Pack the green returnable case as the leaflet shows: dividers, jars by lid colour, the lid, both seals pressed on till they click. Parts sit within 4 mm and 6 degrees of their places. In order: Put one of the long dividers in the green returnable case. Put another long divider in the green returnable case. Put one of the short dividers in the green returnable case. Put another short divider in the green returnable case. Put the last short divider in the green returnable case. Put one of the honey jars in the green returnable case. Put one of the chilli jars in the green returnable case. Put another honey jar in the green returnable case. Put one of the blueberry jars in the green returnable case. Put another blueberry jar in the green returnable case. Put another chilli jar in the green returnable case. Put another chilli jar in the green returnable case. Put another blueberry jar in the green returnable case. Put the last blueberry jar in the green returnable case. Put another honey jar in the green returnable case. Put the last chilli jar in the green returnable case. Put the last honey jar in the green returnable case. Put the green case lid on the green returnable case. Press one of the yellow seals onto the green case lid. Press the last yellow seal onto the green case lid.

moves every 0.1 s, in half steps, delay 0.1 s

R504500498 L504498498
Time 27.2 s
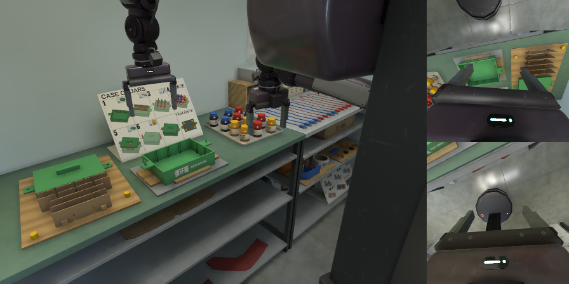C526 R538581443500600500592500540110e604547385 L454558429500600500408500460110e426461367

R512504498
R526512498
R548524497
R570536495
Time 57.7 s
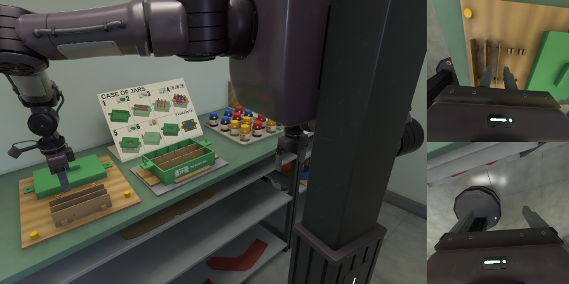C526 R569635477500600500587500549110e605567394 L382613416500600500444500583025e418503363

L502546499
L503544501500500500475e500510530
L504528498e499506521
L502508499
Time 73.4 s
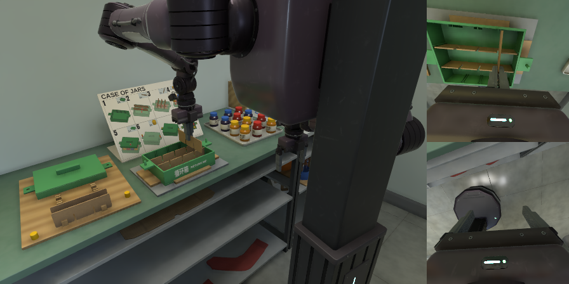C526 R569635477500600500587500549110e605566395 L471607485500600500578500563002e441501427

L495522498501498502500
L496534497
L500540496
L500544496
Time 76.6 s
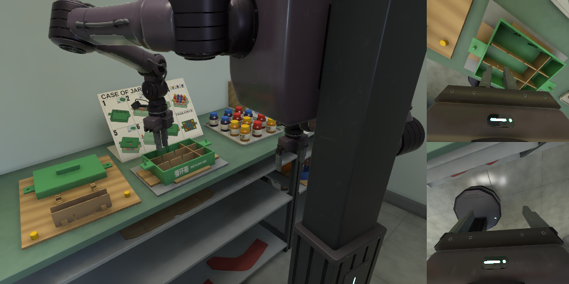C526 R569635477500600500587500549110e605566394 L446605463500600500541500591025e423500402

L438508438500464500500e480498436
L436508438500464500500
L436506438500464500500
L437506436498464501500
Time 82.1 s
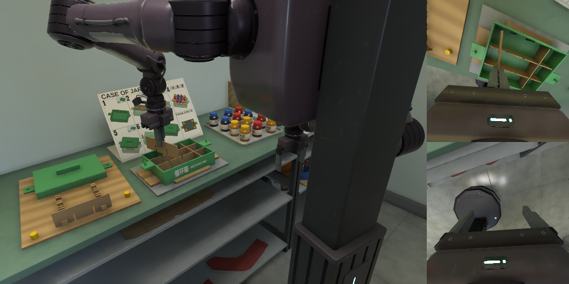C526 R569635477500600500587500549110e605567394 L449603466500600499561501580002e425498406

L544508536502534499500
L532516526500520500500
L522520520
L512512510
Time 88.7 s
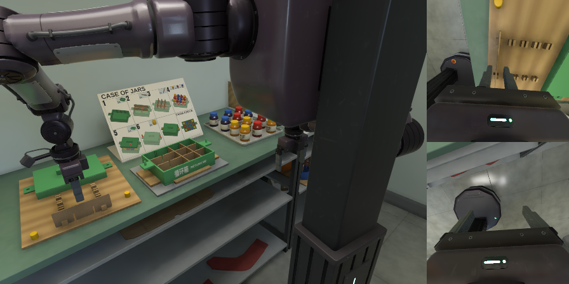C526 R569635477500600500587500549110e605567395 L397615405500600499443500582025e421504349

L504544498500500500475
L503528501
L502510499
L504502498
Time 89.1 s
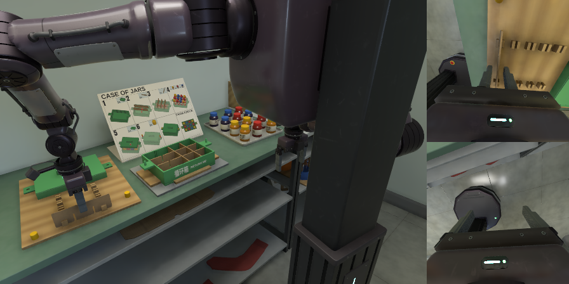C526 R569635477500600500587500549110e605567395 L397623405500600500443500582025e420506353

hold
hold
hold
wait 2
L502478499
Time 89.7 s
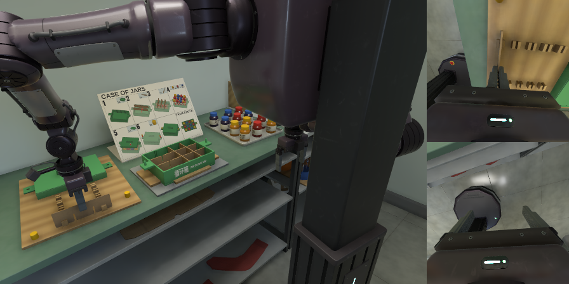C526 R569635477500600500587500549110e605567395 L397624405500600500443500582002e420506353

L503454501
L509434504
L518426509500502500500
L529436517500508500500
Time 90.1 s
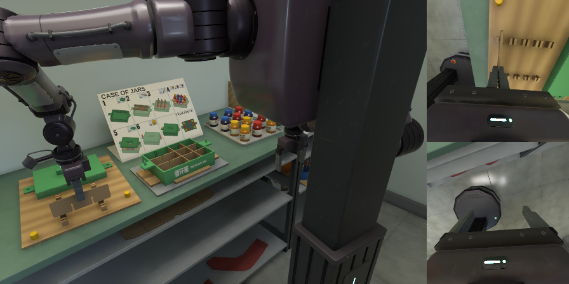C526 R569635477500600500587500549110e605567395 L398613406499600500444500583002e421504348

L535454524500518500500
L540470529499528498500
L543480531499534498500
L547486534500536500500
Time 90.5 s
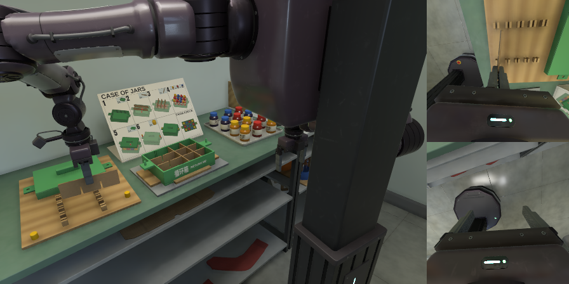C526 R569635477500600500587500549110e605567395 L406604412500600500458500591002e422503346

L552492536500536500500e490494528
L556496538500536500500e485492537
L556498543500536500500
L555498546500536500500
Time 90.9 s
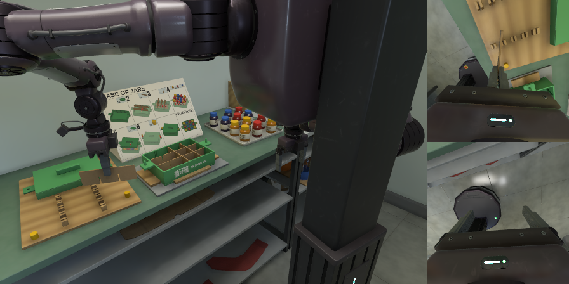C526 R569635477500600500587500549110e605567395 L417602420500600500485500599002e420502353

L553500549500536500500
L549500551500536500500
L547498552500536500500
L544498554502536499500e495496564
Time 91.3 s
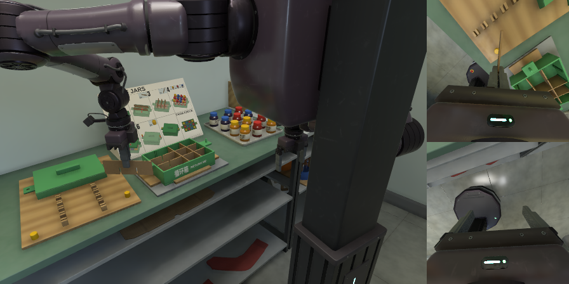C526 R569635477500600500587500549110e605567395 L428603431500600499513501599002e418502364

L540498556502536499500e498492566
L538498555500536500500
L537498558500536500500
L536498560501536502500
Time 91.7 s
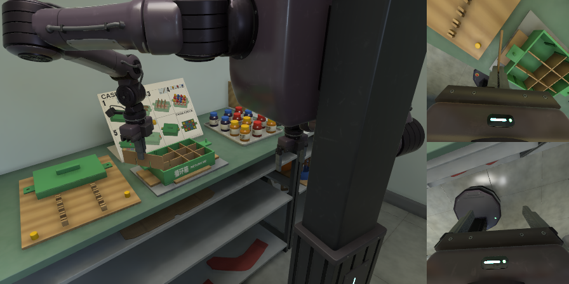C526 R569635477500600500587500549110e605567395 L436603444500600500541500591002e418501379

L534498561501536502500
L534500561500536500500
L532500558500536500500
L528502549502536499500
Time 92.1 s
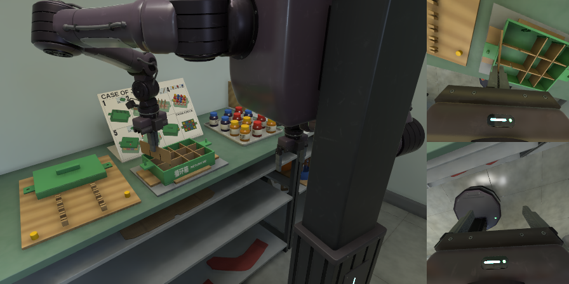C526 R569635477500600500587500549110e605567395 L444603458500600499565501576002e421501394

L523504540502532499500
L517512532500520500500
L513518525
L509514513
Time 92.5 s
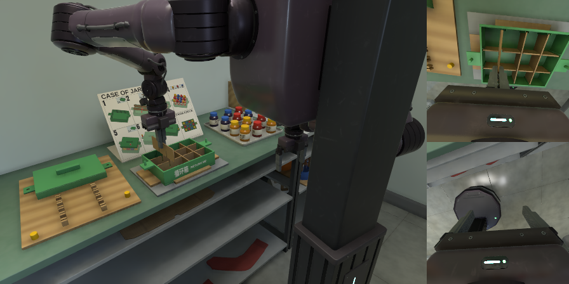C526 R569635477500600500587500549110e605567394 L448605467500600499578500562002e425501405

Le505496509
hold
hold
hold
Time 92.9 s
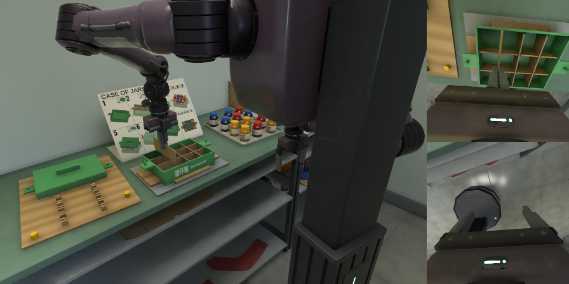C526 R569635477500600500587500549110e605567394 L449607468500600500578500563002e426502407

hold
hold
hold
L501498497
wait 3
L502512499
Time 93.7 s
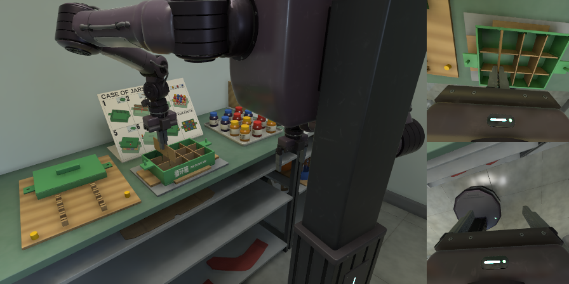C526 R569635477500600500587500549110e605567394 L449607468500600500578500563002e426502407

L502526499501498502500
L502534499
L502540499
L501544497
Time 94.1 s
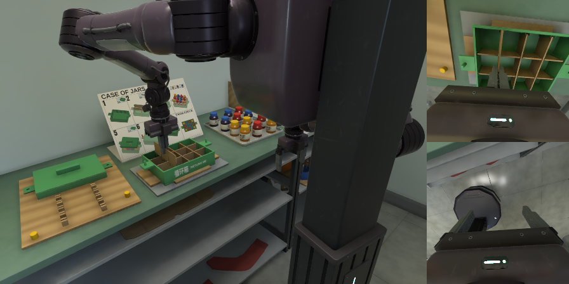C526 R569635477500600500587500549110e605567394 L449613468499600500578501563002e426504408

L501544497
L501534497
L501522497
L502510499
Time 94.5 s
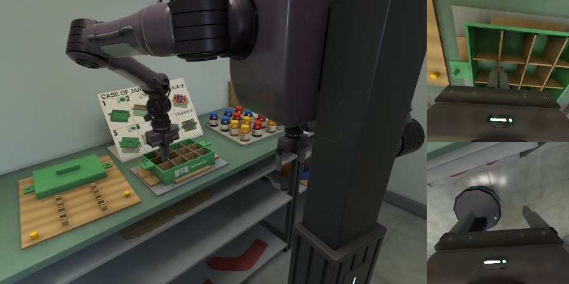C526 R569635477500600500587500549110e605567394 L449621468499600500577500563002e428509410

hold
hold
L501500497500500500520
hold
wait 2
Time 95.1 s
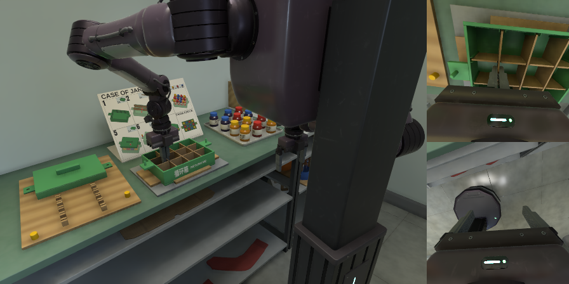C526 R569635477500600500587500549110e605567394 L449622468499600500578501563002e428510410

L500500500
hold
L502494499
L502476499
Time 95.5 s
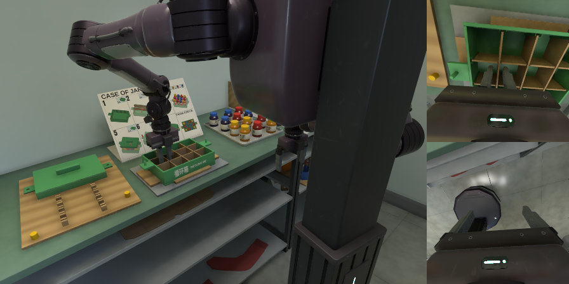C526 R569635477500600500587500549110e605567394 L449623468499600500577501563022e428510410

L502454499
L504434498
L503422496
L501432497
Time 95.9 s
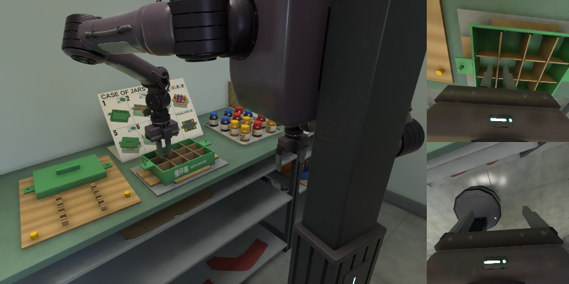C526 R569635477500600500587500549110e605567394 L449613468499600500577500563022e427506408

L502452499e496470497
L502474499e498482501
hold
hold
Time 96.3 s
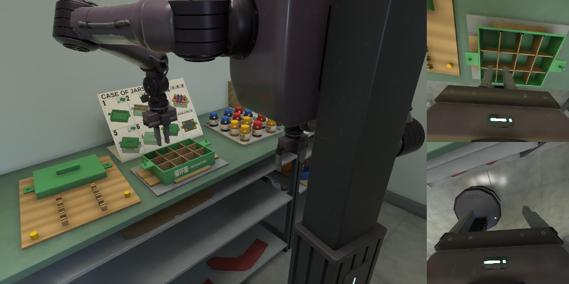C526 R569635477500600500587500549110e605567394 L449602468499600500577500563022e425500406

hold
hold
B502494496
B506484489
B510473481
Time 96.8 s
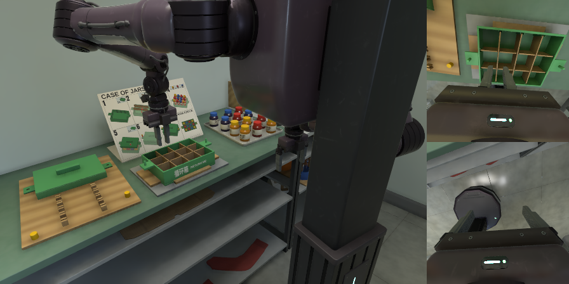C526 R570635477500600500588500548110e606567395 L449602468500600500578500563022e426500407

B513463474
B516454468
B518448463
B519443459
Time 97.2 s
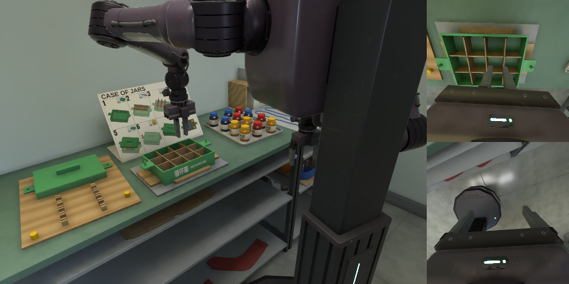C526 R588635488500600500591500541110e617567403 L467603489500600500582500557022e440500430

B519440458
B519440458
B519442459
B518446461
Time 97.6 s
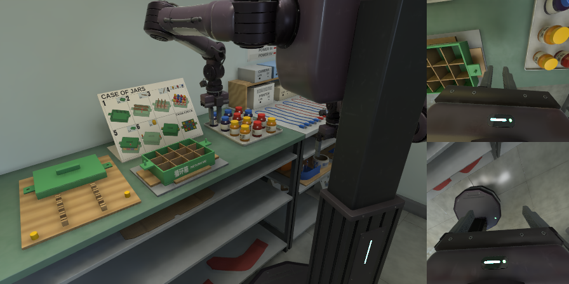C526 R621635502500600500596500529110e639567414 L501602518499600500589501546022e465500463

B517451465
B514459471
B511468477
B508478484
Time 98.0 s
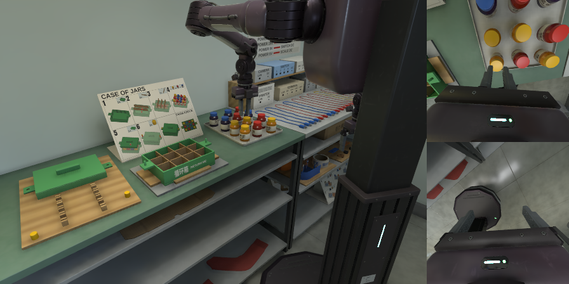C526 R649636511500600500598500519110e657567421 L532602540499600500593501536022e490500488

B504489492
hold
hold
hold
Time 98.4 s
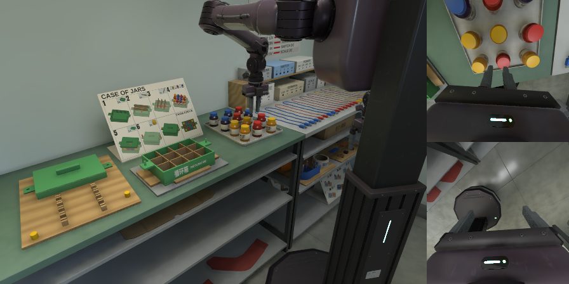C526 R657635512500600500599500516110e663567422 L541602545499600500594501533022e498500495

hold
hold
hold
hold
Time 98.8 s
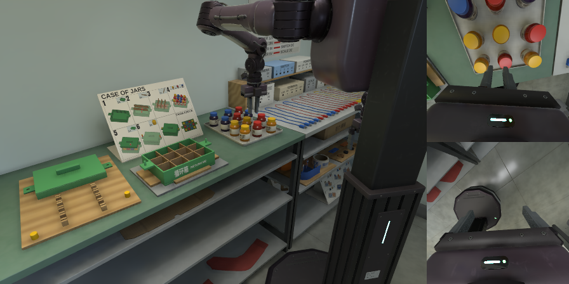C526 R657635512500600500599500516110e663567422 L540602545499600500594501533022e498500495

hold
L499498498500500500533
L493500499503504501500
L486504503508510503500
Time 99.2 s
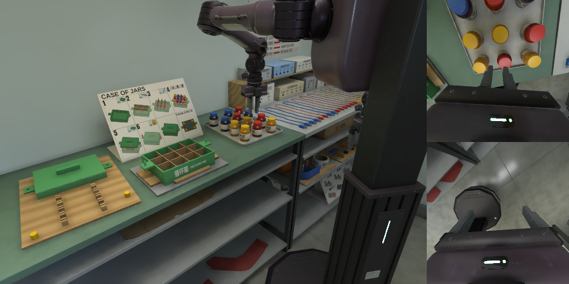C526 R657635512500600500599500516110e663567422 L541602545499600500594501533022e498500495

L475506504513516502500
L464508505515520503500
L458510506518522504500
L456510507521524505500
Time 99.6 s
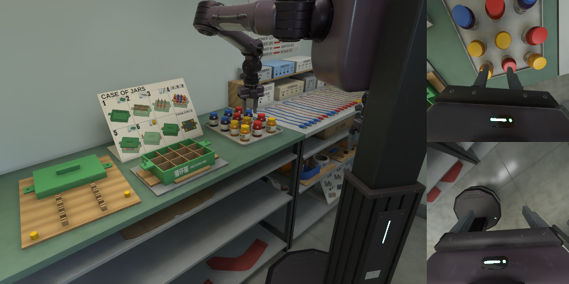C526 R657635512500600500599500516110e663567422 L535604546498600509598500522048e494500491

L457510509522526502500
L459510508521526501500
L463508506521524501500
L467508506518520500500
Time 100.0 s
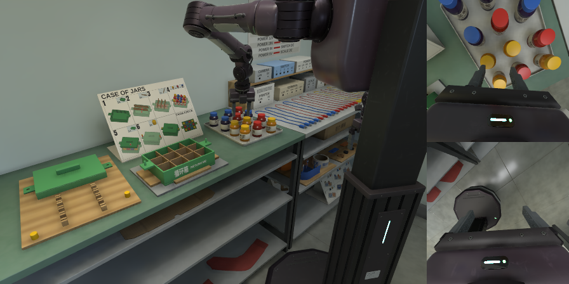C526 R657635512500600500599500516110e663567422 L525607548499597524600500502055e486500481

L478506505513516500500
L486502503509510500500
hold
L500498500
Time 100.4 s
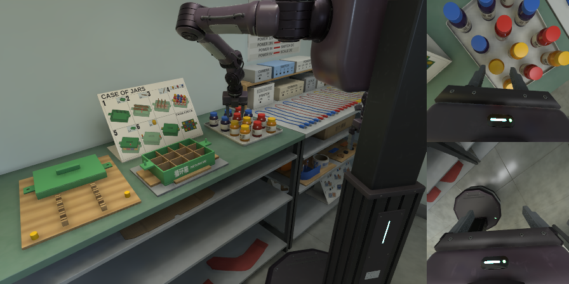C526 R657635512500600500599500516110e663567422 L519608550503594534599500490055e482501474

hold
hold
L503498496
hold
L502506499
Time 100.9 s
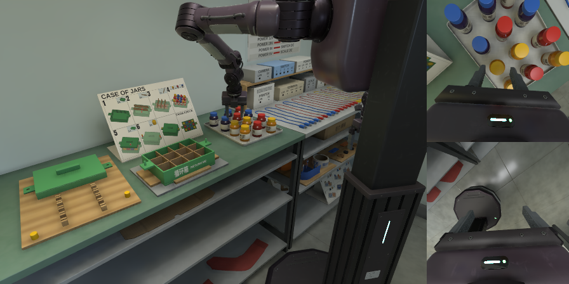C526 R657635512500600500599500516110e663567422 L519608550503594534599500490055e482501474

L503520501
L501532502
L498536501e507528510
L502530499500502500460
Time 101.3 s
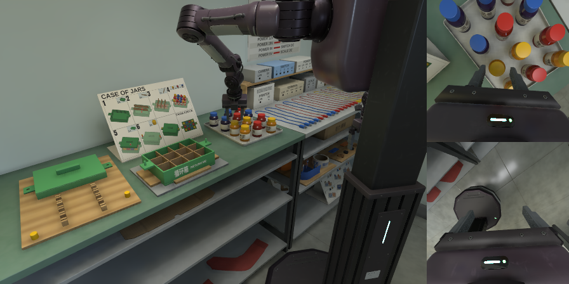C526 R657635512500600500599500516110e663567422 L519613550503594534600500490055e483503475

L502516499500500500460
L502504499500500500460
hold
L501498497500500500460
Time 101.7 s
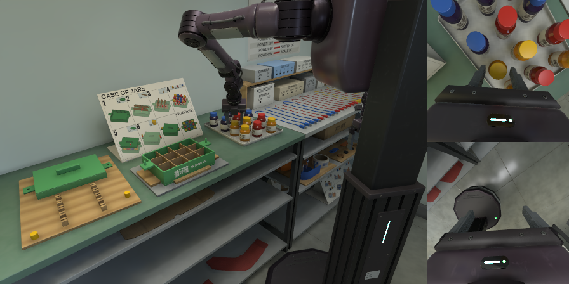C526 R657635512500600500599500516110e663567422 L519617551504594534599500490048e483507476

L501498497500500500463
hold
hold
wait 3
L502480499
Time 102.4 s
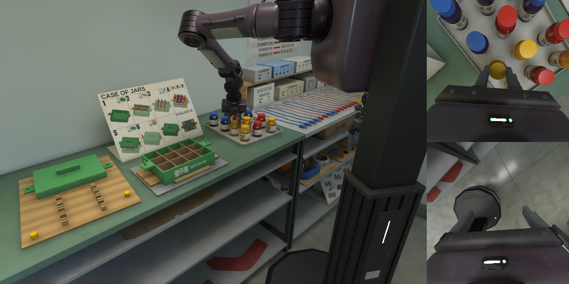C526 R657635512500600500599500516110e663567422 L519617551504594534599500489037e483507476

L501458497
L495436491
L484428481
L465436464
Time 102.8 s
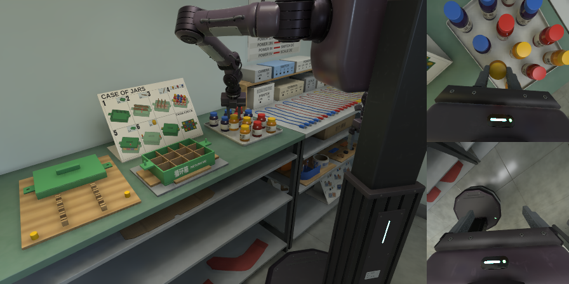C526 R657635512500600500599500516110e663567422 L518607549504594534599500489037e481503472

L448452448
L436470438
L429486433
L428496431
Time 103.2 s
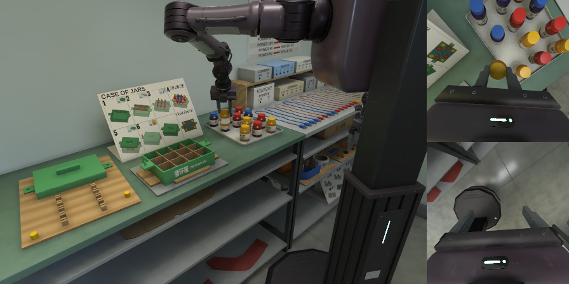C526 R657635512500600500599500516110e663567422 L505599538504594534599500489037e475501455

L428498431
L428498431
L427498430
L427498430
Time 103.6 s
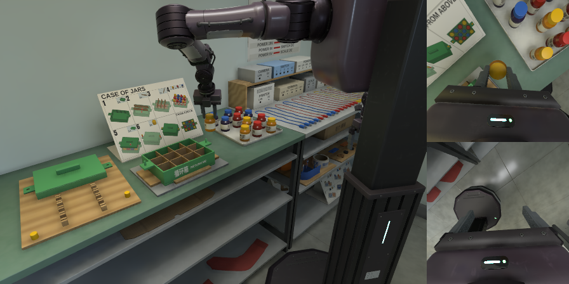C526 R657635512500600500599500516110e662567422 L488599523504594534599500489037e474503434

L427498430
L427498430e520514435
L427498430
L429498433
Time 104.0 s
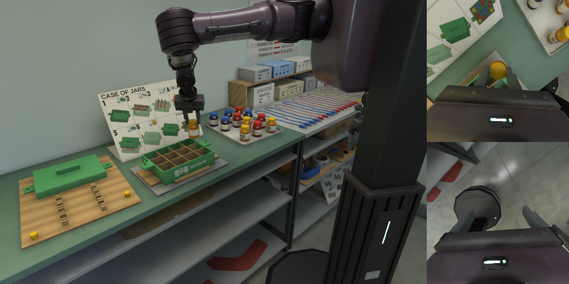C526 R657635512500600500599500516110e662567423 L471599507504594534599499489037e478505416

L427498430
L427498430e517504464
L427498430e515506472
L428496431
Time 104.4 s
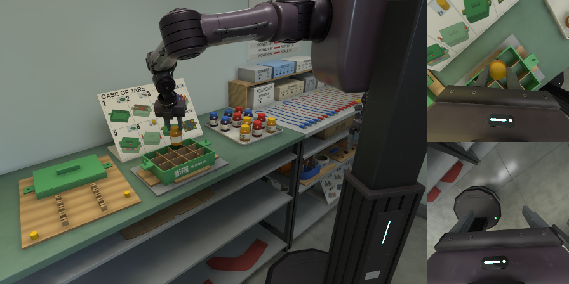C526 R657635512500600500599500516110e662568423 L454599492504594534599499489037e482506407

L431498432
L436498438
L446496449
L466498466
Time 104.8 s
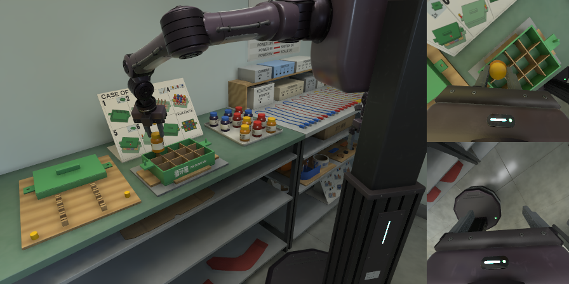C526 R657635512500600500599500516110e662568423 L439599478504594534599499489037e484505404

L484498481
L494496492
hold
hold
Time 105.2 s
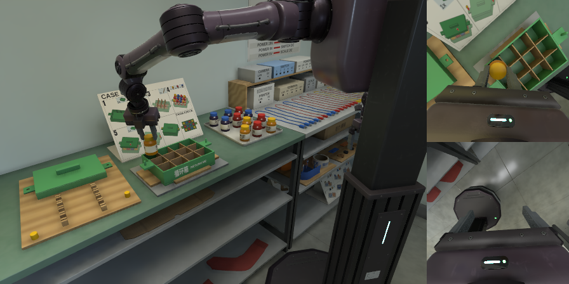C526 R657635512500600500599500516110e662568423 L435599474504594534599500489037e484504404

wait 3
L504496498
hold
L504496498
hold
hold
L504510498501500502500e500512500
L502522499e498510505
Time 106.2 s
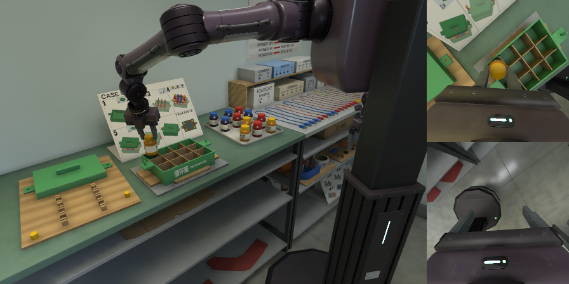C526 R657635512500600500599500516110e662568423 L435599474504594534599500489037e484504404

L502532499e493504513
L503538496e494502514
L502540499e493504517
L502540499e493510517
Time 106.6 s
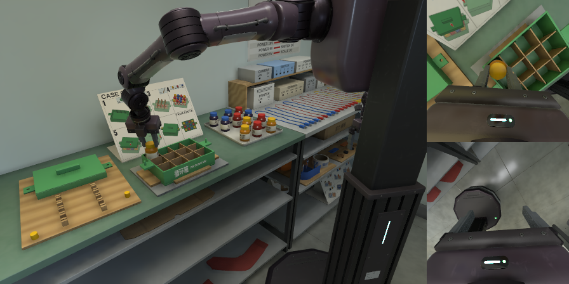C526 R657635512500600500599500516110e662567423 L435608474503594534599500489037e483506406

L502530499e493504517
L503518496e493500513
L503508496e497502506
Le502506499
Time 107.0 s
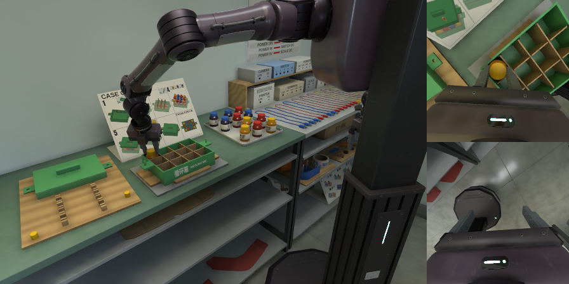C526 R657635512500600500599500516110e662567423 L435615474504594534599500489037e481507409

hold
hold
L502498499500500500512
hold
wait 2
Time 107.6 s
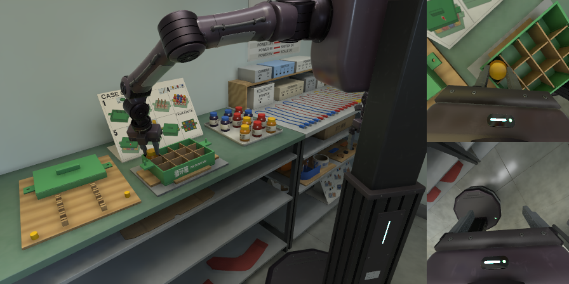C526 R657635512500600500599500516110e662567423 L435615474504594534599500489037e481507409

hold
hold
L504488498
L504470498
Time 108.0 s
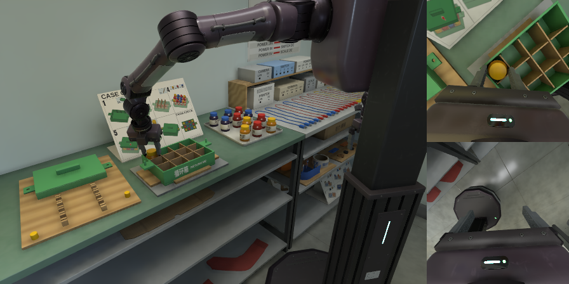C526 R657635512500600500599500516110e662567423 L435615474504594534599500489049e481507409

L506448499
L511428503
L521420509
L532424517e517494476
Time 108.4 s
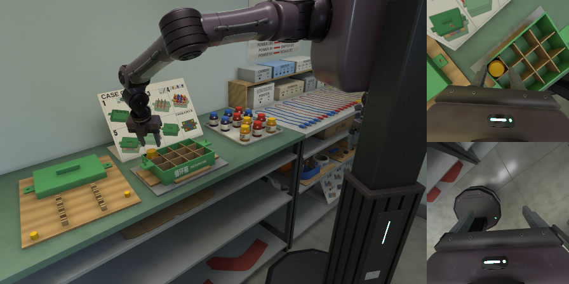C526 R657635512500600500599500516110e662567423 L436604475503594535599500490049e483506404

L550436530500500500506e510502481
L568452544e507504487
L580472551e505506493
L587490554e499508503
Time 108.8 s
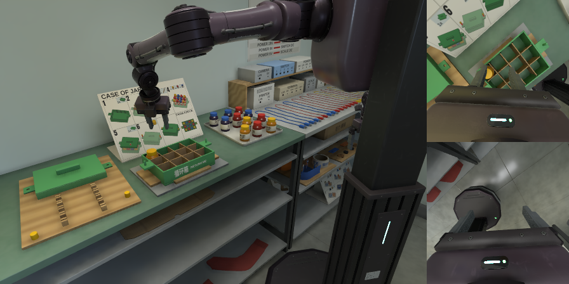C526 R657635512500600500599500516110e662567423 L446590481503594534599501490049e486505399

L589506555e493508513
L589514558
L588518556
L589518555
